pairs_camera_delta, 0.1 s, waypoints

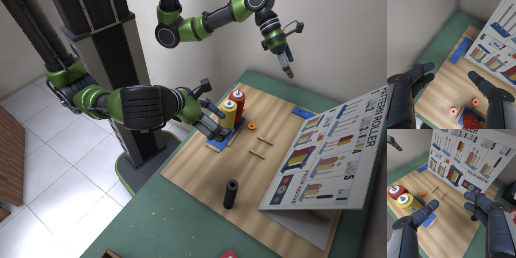R 77 -14 567, 81 34 48, 12 70 -70, 47, tips 0 -33 145, 12 32 147, -12 31 147. L 330 -216 766, 60 56 58, -13 78 -61, 63, tips 0 41 145, 12 -40 146, -12 -40 146. Base. Camera 687, -4 -62 -78

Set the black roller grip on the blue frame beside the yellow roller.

R: position x=-39 y=+82 z=-25 rotation rx=+4.2 ry=+9.9 rz=+7.2 thumb thumb_x=+0 thumb_y=+0 thumb_z=+0 index index_x=+0 index_y=+0 index_z=+0 middle middle_x=+0 middle_y=+0 middle_z=+0 | L: position x=+0 y=+0 z=+0 rotation rx=+0.1 ry=-0.2 rz=-0.2 grip=+1 thumb thumb_x=+0 thumb_y=+0 thumb_z=+0 index index_x=+0 index_y=-1 index_z=+0 middle middle_x=+0 middle_y=-1 middle_z=+0 | base forward=+0 left=-1 turn_left=+0.0
